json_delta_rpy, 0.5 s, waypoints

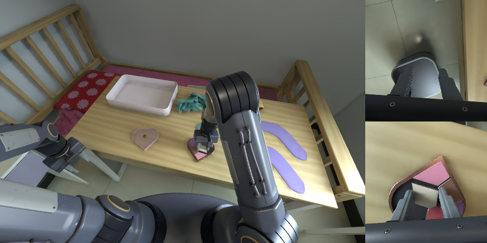R 417 -90 35, -15 6 -99, -9 99 7, 42. L 262 419 161, 0 0 -100, 89 -46 0, 43. Base. Camera 47 4 748, 60 2 -80, 3 -100 0

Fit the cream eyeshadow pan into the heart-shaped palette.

{"right": {"position": {"x": -2.8, "y": 0.5, "z": -2.1}, "rotation": {"roll": -3.3, "pitch": -2.9, "yaw": -0.7}, "grip": 0.36}, "left": {"position": {"x": 0.2, "y": -0.3, "z": 0.7}, "rotation": {"roll": 0.1, "pitch": 0.0, "yaw": 0.0}}, "base": {"forward": -0.3, "left": -0.1, "turn_left": 0.0}}
